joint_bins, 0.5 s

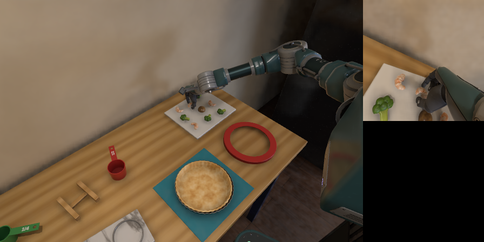R joints 64 56 -86 84 -143 61 -95, 610 -355 845, 0 0 -100, 79 -61 0, 16, tips 15 25 124, 15 69 125, 6 43 75, -10 40 66, -21 39 60. Torso joints 746. Base. Camera 262 422 1603, 32 -62 -72, -89 -46 0

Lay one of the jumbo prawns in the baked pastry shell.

128 128 128 128 128 128 128 0 129 135 127 129 120 126 128 128 125 128 128 125 128 128 126 128 128 128 128
